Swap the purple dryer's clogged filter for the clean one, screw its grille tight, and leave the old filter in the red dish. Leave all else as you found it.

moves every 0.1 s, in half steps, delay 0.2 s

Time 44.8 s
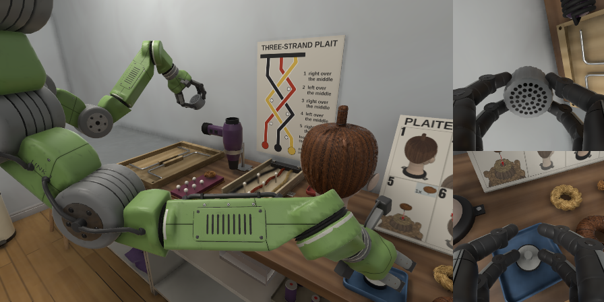C520 R567588341566564539550500414020t518482647i518518646m482519646r482482647e449544329 L465536510548574547433565465038t519527646i518472646m482473646r482527646e392537439

R499498498t500506500i500494500m500495500r500506500 Li504539483m504539483r504461482
Rt500505500i500494500m500495500r500506500 Lt498473488i504539482m504539482r504461481
Rt500505500i500494500m500495500r500506500 Li504539482m504539482r504461481
Rt500506500i500494500m500499500r500501500 Li504539483m504539483r504461482
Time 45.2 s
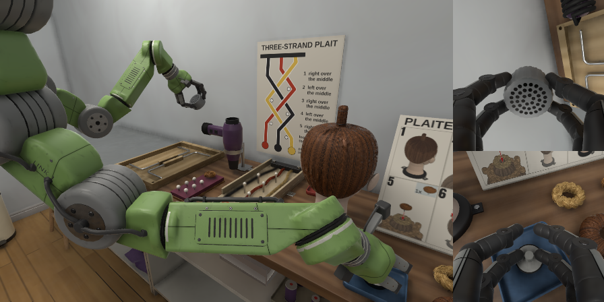C520 R567590341566564538550500414007t518489647i518512647m482514647r482487647e449544329 L465536510548574547433565465038t519527646i518472646m482473646r482527646e392537439

R498496501t500501499i500498499m500497499r500504498 Li504539483m504539483r504462482
R498490501t500503498i500495497m500492497r500509496 Li504539483m504539483r504462482
R492480503500502500500t500505496i500490494m500487494r500514494 Li504539483m504539483r504462482
R480466510500506500500t500508496i500488494m500484493r500516493 Li504539483m504539483r504462482
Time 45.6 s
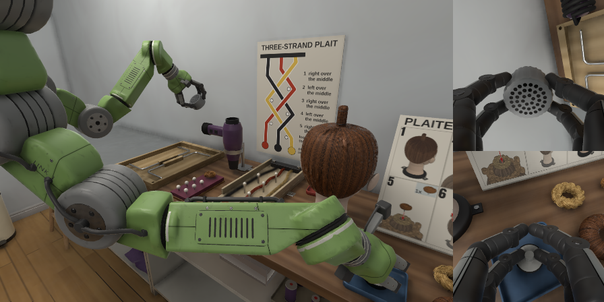C520 R567589342566564538550500414000t518493647i518508647m482513647r482489647e449544329 L465536510548574547433565465038t519527645i518472646m482472646r482527646e392537439

R463456523500510500500t500503499i500495498m500491497r500509497 Li504539483m504539483r504462482
R439456542500518500500t500501500i500498499m500494498r500507497 Li504539483m504539483r504462482
R421466558500526500500e408508519 Li504539483m504539483r504462482
R412478571500530500500t500501499i500498499r500507497e404506512 Li504539483m504539483r504462482
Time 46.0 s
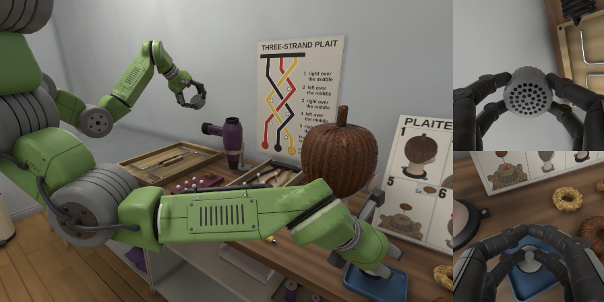C520 R562582345568565535545500411000t518494646i518506645m482512647r482489647e440544332 L465536510548574547433565465038t519527645i518472646m482472646r482527646e392537439

R413488580498532501500e416502500 Li504539483m504539483r504462482
R421492589500532500500 Li504539483m504539483r504462482
R431490594502528499500i500497499 Li504539482m504539482r504462482
R442484597502524496500 Li504539482m504539482r504462482
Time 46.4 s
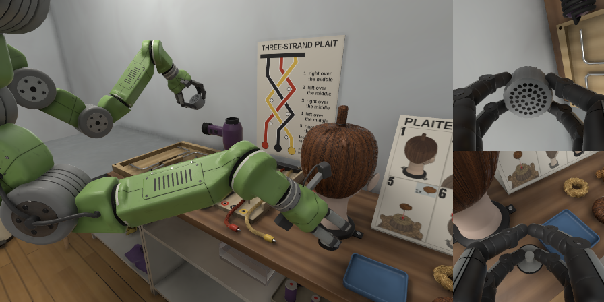C520 R545578360573565518525499403000t518493646i518506645m482513647r482489647e422545333 L465536511548574547433565465038t519527645i518472646m482472646r482527646e392537439

R452474600501522494500 Li504539483m504539483r504462482
R459464601501516494500 Li504539483m504539483r504462482
R464454602501510494500 Li504539483m504539483r504462482
R467448598502504496500 Li504539482m504539482r504462482
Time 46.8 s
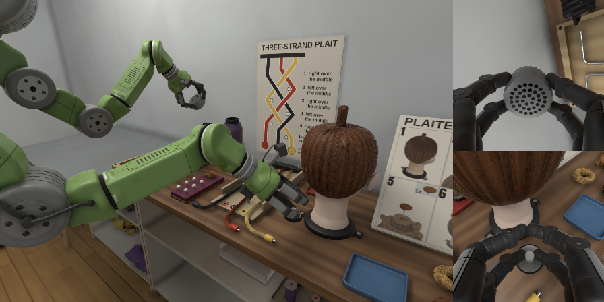C520 R534574380577563505507499400000t518493646i518506645m482513647r482489647e424544332 L465536510548574547433565465038t519527645i518472646m482472646r482527646e392537439

R470442596502500496500 Li504539482m504539482r504462482
R472436592502494499500 Li504539483m504539483r504462482
R473432590500490500500 Li504539483m504539483r504462482
R471430586499486503500 Li504539482m504539482r504462482
